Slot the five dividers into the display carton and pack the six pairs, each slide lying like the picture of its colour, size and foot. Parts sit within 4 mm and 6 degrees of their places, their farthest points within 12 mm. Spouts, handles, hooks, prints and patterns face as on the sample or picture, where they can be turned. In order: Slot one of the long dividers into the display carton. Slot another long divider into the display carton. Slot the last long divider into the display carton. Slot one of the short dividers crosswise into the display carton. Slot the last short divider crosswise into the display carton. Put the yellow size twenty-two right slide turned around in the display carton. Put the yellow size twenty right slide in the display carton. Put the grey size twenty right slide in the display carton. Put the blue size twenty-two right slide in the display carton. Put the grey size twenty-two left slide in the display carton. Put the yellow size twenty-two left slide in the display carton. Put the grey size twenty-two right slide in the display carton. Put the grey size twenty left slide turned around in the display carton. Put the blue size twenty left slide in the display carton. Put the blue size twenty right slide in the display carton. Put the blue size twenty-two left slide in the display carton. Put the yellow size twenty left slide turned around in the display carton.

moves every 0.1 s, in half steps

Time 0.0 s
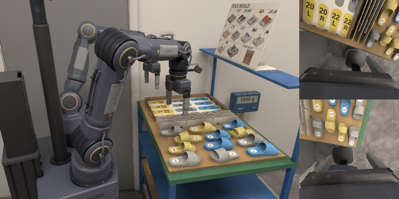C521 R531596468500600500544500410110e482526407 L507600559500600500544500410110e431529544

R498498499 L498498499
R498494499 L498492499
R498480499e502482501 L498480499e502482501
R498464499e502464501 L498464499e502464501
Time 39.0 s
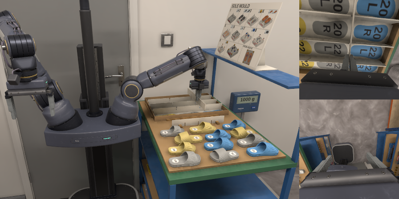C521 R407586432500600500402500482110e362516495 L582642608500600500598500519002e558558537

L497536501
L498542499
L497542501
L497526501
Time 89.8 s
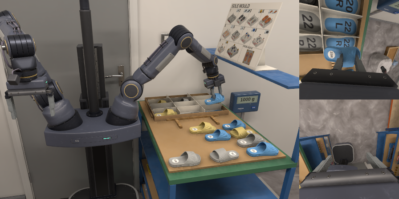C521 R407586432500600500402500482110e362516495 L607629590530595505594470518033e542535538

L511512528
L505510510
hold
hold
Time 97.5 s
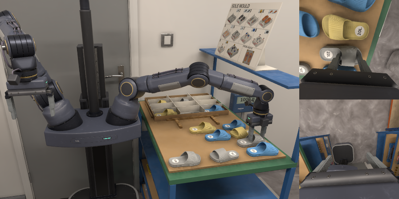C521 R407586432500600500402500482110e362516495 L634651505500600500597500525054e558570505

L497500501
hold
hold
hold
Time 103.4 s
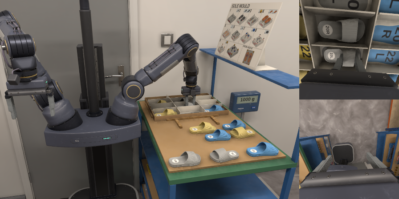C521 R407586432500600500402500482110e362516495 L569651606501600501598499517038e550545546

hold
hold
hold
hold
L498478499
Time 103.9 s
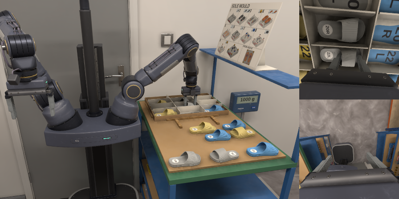C521 R407586432500600500402500482110e362516495 L569650605501600500598499517051e550545546

L499458497500500500503
L501446487
L504446467
L510460433
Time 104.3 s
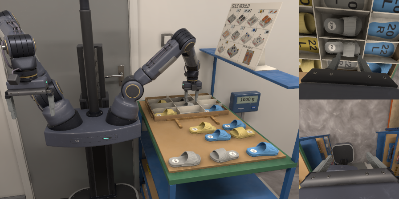C521 R407586432500600500402500482110e362516495 L570640600501600501598499517054e545538542

L515474405
L517484390
L516492389
L517498388499500502500
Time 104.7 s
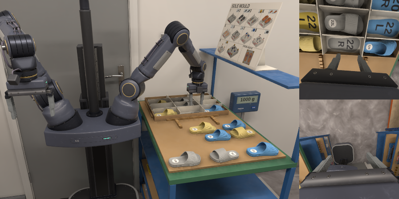C521 R407586432500600500402500482110e362516495 L574637577501600501599499517054e535529532

L517500388
L518502386
L518502386
L517504390
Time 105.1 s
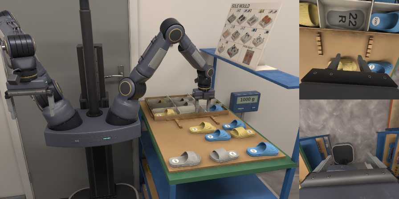C521 R407586432500600500402500482110e362516495 L578638556500600501599500517054e529525525

L517506395
L512512413
L508514439
L505512465
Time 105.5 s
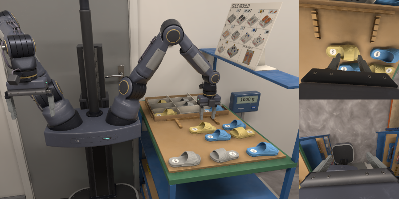C521 R407586432500600500402500482110e362516495 L581640536500600501598500517054e528526519

L502510485
L499506497
hold
hold
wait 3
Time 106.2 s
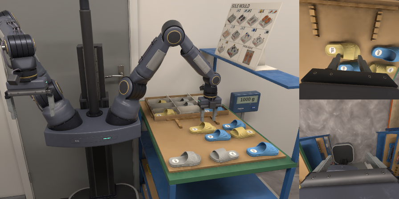C521 R407586432500600500402500482110e362516495 L581642535500600501599500517054e529527518

hold
L498498503
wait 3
L498518503497498501500
L500538504
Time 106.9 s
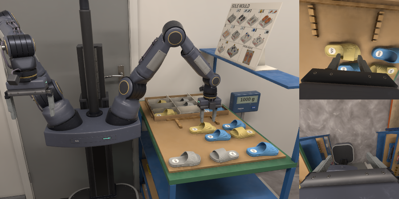C521 R407586432500600500402500482110e362516495 L581644536500600500598500518054e530528517

L500546504500498500500
L499540502500498500479
L497524501
hold
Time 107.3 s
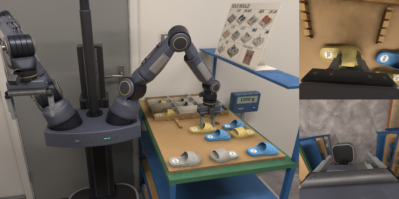C521 R407586432500600500402500482110e362516495 L581652536499600500598501519043e536532515

L497500501
hold
hold
hold
L499498502500500500496
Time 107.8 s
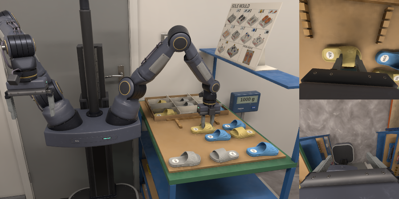C521 R407586432500600500402500482110e362516495 L581652536500600500598500519036e536532515

hold
hold
L498478503500500500496
L497456505500500500508
L489432514
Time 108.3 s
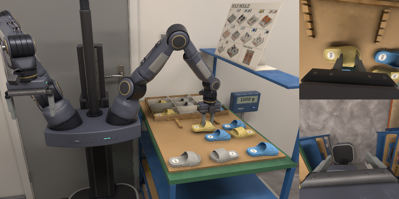C521 R407586432500600500402500482110e362516495 L581647536500600500598500519034e533530516

L476420527
L455434552500500500508
L440458573
L433482583
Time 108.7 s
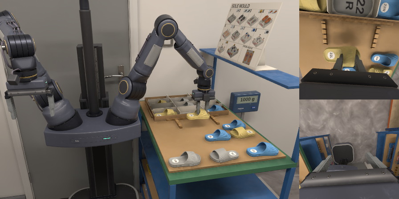C521 R407586432500600500402500482110e362516495 L573634546500600500598500519034e521520527

L430494588
L429500590
L430500588
L430500588
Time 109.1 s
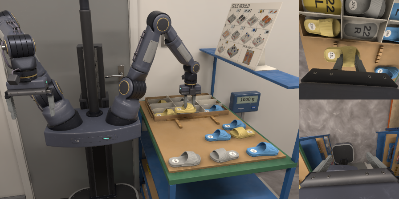C521 R407586432500600500402500482110e362516495 L558634564500600500598500519033e514517537

L428500587500498500500
L428500587
L430500588
L431504587
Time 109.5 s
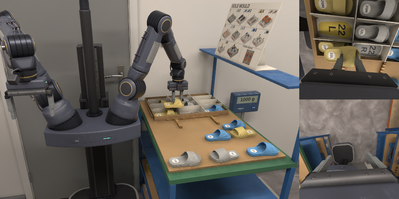C521 R407586432500600500402500482110e362516495 L543634583500600499598500520033e517518537

L434508581
L448512567
L462516549
L478516527
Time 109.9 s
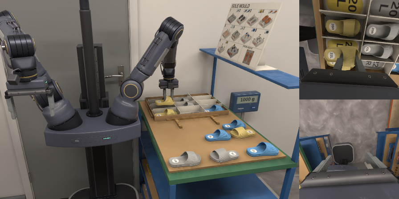C521 R407586432500600500402500482110e362516495 L532637596500600499598500520033e531526539

L491512511
hold
hold
L497498501
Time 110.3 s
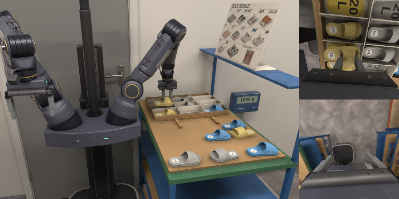C521 R407586432500600500402500482110e362516495 L531638598500600500598500520033e533528540

hold
hold
L499500502
hold
hold
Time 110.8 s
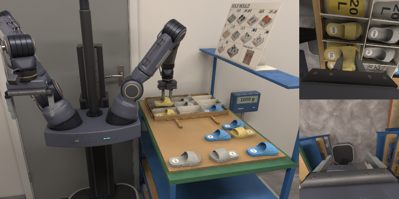C521 R407586432500600500402500482110e362516495 L531638598500600500598500520033e533528540

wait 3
L499500497
hold
L500498500
L499498502
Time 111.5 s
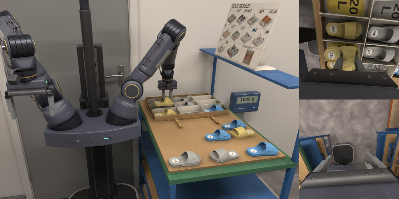C521 R407586432500600500402500482110e362516495 L531638598500600500598500520033e533527540

hold
L499508502
L498520503500502500500
L498534503
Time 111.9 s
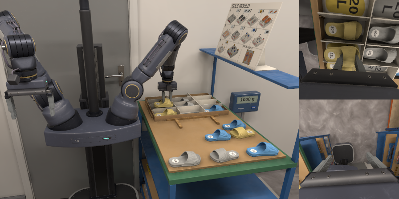C521 R407586432500600500402500482110e362516495 L531641598500600499598500519033e535529541

L498544503503502499500
L499544502
L497536501
L497524501500500500518
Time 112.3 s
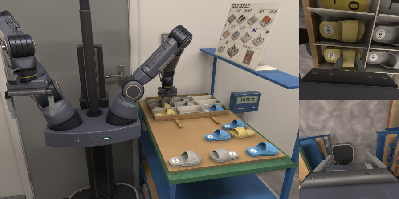C521 R407586432500600500402500482110e362516495 L531650598500600501598500518033e541535544

hold
hold
hold
hold
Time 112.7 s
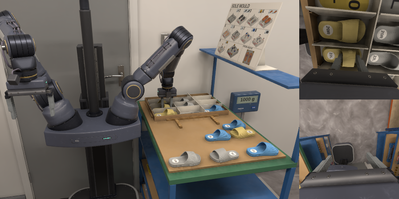C521 R407586432500600500402500482110e362516495 L531651598500600501598500518050e542536545

hold
hold
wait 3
L499478502
L501456498500500500503
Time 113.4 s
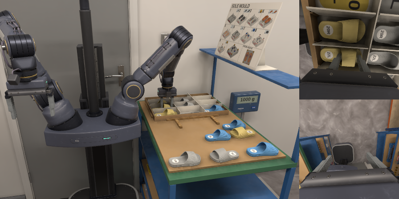C521 R407586432500600500402500482110e362516495 L531649598500600501598500518051e541535544

L505446484
L512448465
L521460440
L529474424e405440482
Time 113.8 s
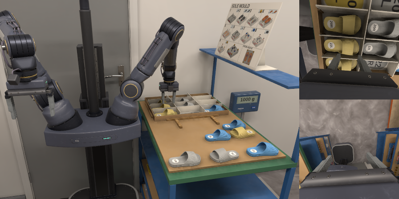C521 R407586432500600500402500482110e362516495 L534639591500600501598500518054e528524537

L534486413e392446510
L537494408498498499500e393458539
L538498403e417474549
L537498396e443486537
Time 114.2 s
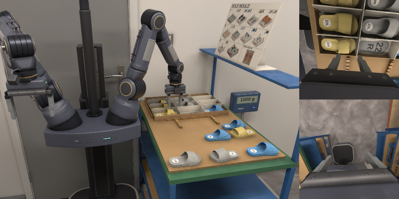C521 R407586432500600500402500482110e362516495 L542637572500600500598500519054e507515543

L533498391500498500500
L528500388
L525500386
L520500387497498501500
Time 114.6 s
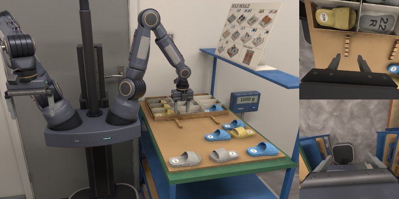C521 R407586432500600500402500482110e362517495 L549637548500600501598500519054e504514545

L514500384497496501500
L509500385
L503500386
L500500384
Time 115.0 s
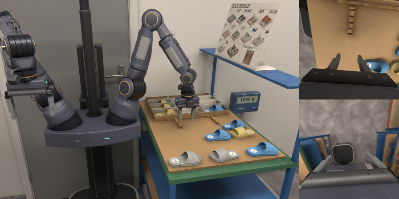C521 R407586432500600500402500482110e362517495 L551637523500600500598500521054e509515542

L497500385
L495500385498498499500
L491500388
L490500385497498501500
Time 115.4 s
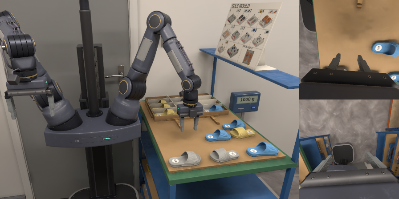C521 R407586432500600500402500482110e362517495 L550638498500600500598500521054e516518534

L491502388
L490504389
L491508395500498500500
L494512420
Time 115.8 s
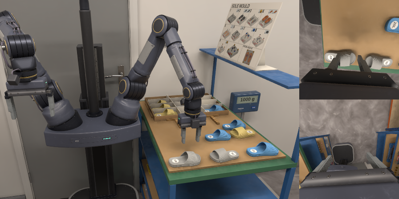C521 R407586432500600500402500482110e362517495 L549638477500600500598500522054e522522520

L496514443
L498512470
L498508489
hold
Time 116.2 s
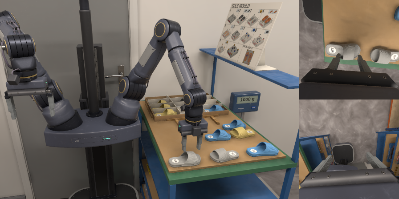C521 R407586432500600500402500482110e362517495 L548641466500600500597500523054e523525513

hold
hold
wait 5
L500498504
hold
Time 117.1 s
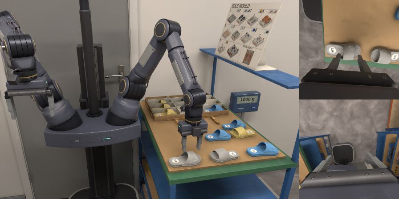C521 R407586432500600500402500482110e362517495 L548642467500600500597500523054e523525513

L499498502
hold
L499500502
L499514502
L499534502
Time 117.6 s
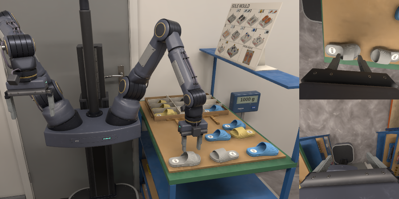C521 R407586432500600500402500482110e362517495 L548643467500600500597500523054e524525512

L499544502
L499542502498502499479e506516464
L499528502e499510468
L498510499e495504482
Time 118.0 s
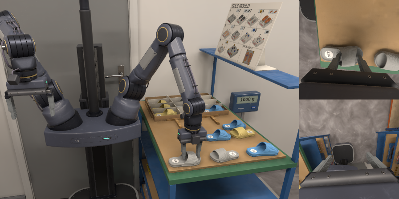C521 R407586432500600500402500482110e362516495 L548651466500600500598500522054e525528505

Le495502492
hold
hold
hold
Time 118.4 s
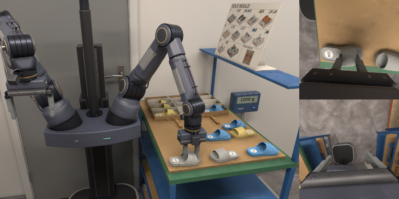C521 R407586432500600500402500482110e362516495 L548652466500600499598500522038e524528505

hold
hold
hold
L500478504
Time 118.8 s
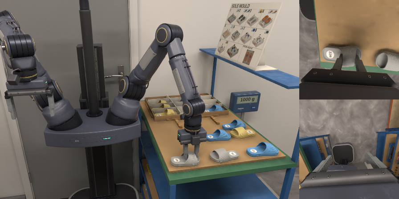C521 R407586432500600500402500482110e362516495 L548651466500600499598500522035e524528505

L501456510
L506438532
L510430559
L515440585
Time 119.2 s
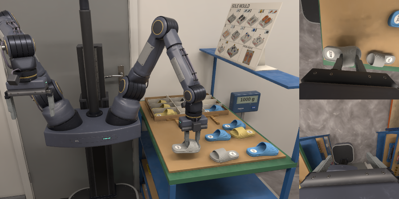C521 R407586432500600500402500482110e362516495 L550638475501600499598500522035e521522516

L520460600
L523476609502500501500
L522486611
L521494613
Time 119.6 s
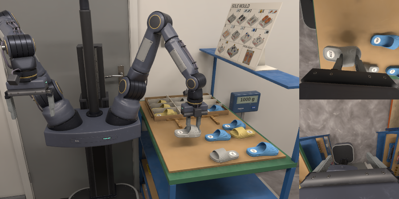C521 R407586432500600500402500482110e362516495 L555634498500600499598500522034e516518532

L521498613500502500500
L524498612
L522498611
L522500611501500498497
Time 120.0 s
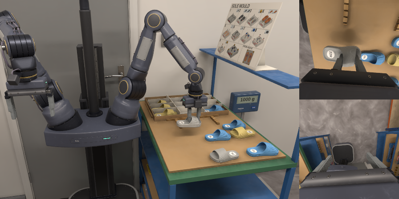C521 R407586432500600500402500482110e362516495 L559634521500600499598500521034e512516539

L522500611503502499496
L522500611502502501508
L522500611
L524500612
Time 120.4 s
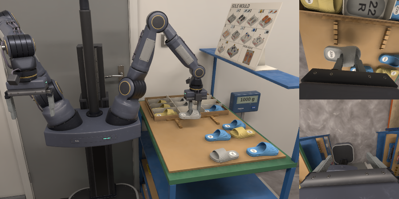C521 R407586432500600500402500482110e362516495 L564634545500600499598501521033e513516539

L524500612501502498508
L522500611
L520502610
L520506610500502500500
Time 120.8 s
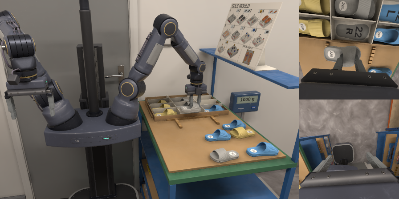C521 R407586432500600500402500482110e362516495 L569635568500600499598500520033e523521534

L521508605
L517510589
L510512563
L505512536
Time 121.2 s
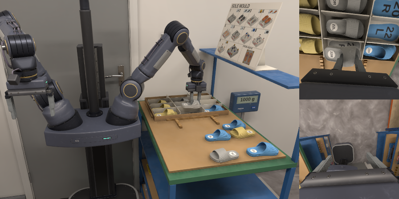C521 R407586432500600500402500482110e362516495 L573637585500600499598500519033e535529536

L502510515
L500504504
hold
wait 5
L498500499
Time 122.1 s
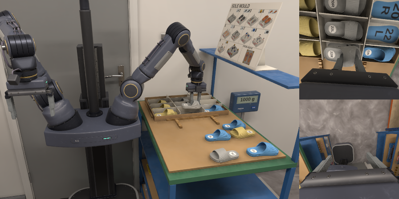C521 R407586432500600500402500482110e362516495 L573638586500600499598500519033e537531537

hold
hold
L497498501
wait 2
L499508502500496496500
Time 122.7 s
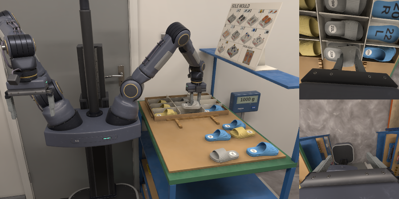C521 R407586432500600500402500482110e362516495 L573638586500600499598500519033e537531537

L499520502502492494500
L497536501
L497546501
L499544502501500498500
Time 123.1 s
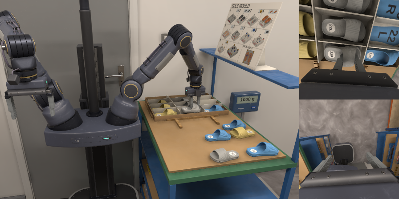C521 R407586432500600500402500482110e362516495 L573646586503600500597497523033e541534537

L499534502501500498519
L499518502
hold
hold
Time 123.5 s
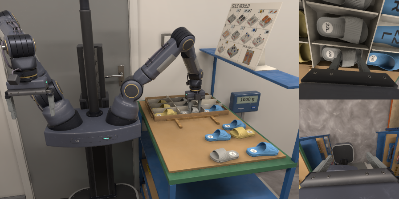C521 R407586432500600500402500482110e362516495 L573650586503600501597497523052e543536538

hold
L497500501
hold
hold
hold
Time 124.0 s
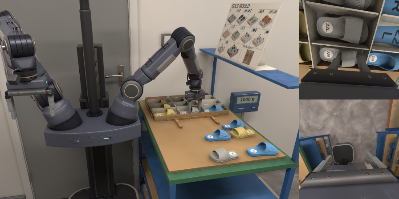C521 R407586432500600500402500482110e362516495 L573651586503600501597497523052e543536538

L498476499
L499456497
L500444486500502500500
L501448465500506500500
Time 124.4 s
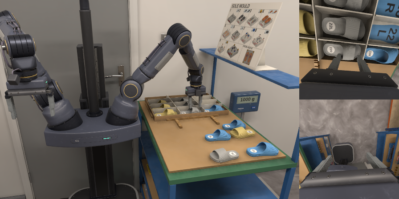C521 R407586432500600500402500482110e362516495 L573642584503600501598497522052e539532536

L502458433500528500500
L504472403502552501500
L506486390502570501500
L507492384502584501500
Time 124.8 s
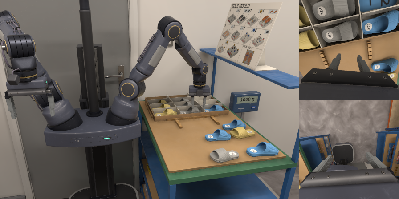C521 R407586432500600500402500482110e362516495 L574637563503600500598497482052e527523533

L508496387501596503500
L506500390502600504500
L507500396502602501500
L508500398502602501500
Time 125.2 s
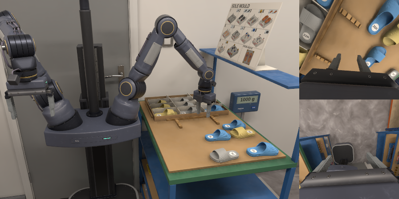C521 R407586432500600500402500482110e362516495 L576637540502600501559499420052e523521532

L506500404502600501500
L503500405501602503500
L504498403501602503500
L505498402500602500500
